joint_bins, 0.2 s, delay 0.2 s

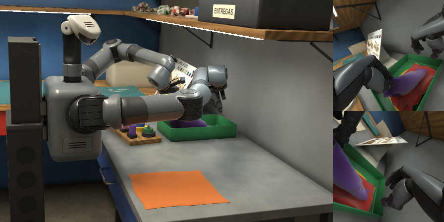R joints 90 32 -67 77 85 -45 -15, 690 128 136, 37 11 -92, 23 95 21, 35, tips 16 21 124, 26 73 125, 6 72 125, -13 40 67. L joints 106 68 -84 118 -115 106 -45, 521 162 128, 39 3 -92, -42 -89 -21, 0, tips 17 -36 124, 24 -51 125, 6 -47 124, -14 -43 56. Torso joints 459. Base. Camera -149 -1466 549, 34 91 -24, 94 -34 5

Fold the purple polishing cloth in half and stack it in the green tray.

127 133 133 127 138 120 124 161 128 128 128 128 128 128 128 128 128 128 128 128 142 127 118 125 134 126 126 2 128 128 128 128 128 128 128 128 128 128 128 128 127 128 128 128
